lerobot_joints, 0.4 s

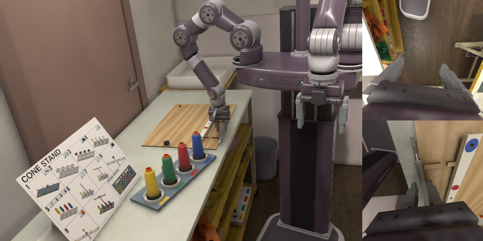R joints 86 53 57 102 23 -39 56, 16 -354 40, -24 -8 -97, 32 -95 0, 27. L joints -1 22 17 98 0 43 1, 456 181 347, 0 0 -100, 0 100 0, 94. Torso joints 891. Base. Camera 1331 352 795, -74 -53 -42, -52 84 -13
{"right_j1.pos": 86.4, "right_j2.pos": 53.0, "right_j3.pos": 57.3, "right_j4.pos": 102.5, "right_j5.pos": 22.8, "right_j6.pos": -38.9, "right_j7.pos": 56.5, "right_grip.pos": 29, "left_j1.pos": -1.0, "left_j2.pos": 21.8, "left_j3.pos": 17.3, "left_j4.pos": 97.5, "left_j5.pos": 0.0, "left_j6.pos": 43.5, "left_j7.pos": 1.0, "left_grip.pos": 100, "t1.pos": 891.3, "forward.pos": 0.0, "left.pos": 0.0, "turn_left.pos": 0.0}

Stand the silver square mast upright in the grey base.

{"right_j1.pos": 86.1, "right_j2.pos": 56.3, "right_j3.pos": 57.4, "right_j4.pos": 99.1, "right_j5.pos": 23.0, "right_j6.pos": -39.1, "right_j7.pos": 56.5, "right_grip.pos": 29, "left_j1.pos": -1.1, "left_j2.pos": 21.8, "left_j3.pos": 17.3, "left_j4.pos": 97.5, "left_j5.pos": -0.1, "left_j6.pos": 43.4, "left_j7.pos": 1.1, "left_grip.pos": 100, "t1.pos": 891.3, "forward.pos": 0.1, "left.pos": 0.0, "turn_left.pos": 0.0}
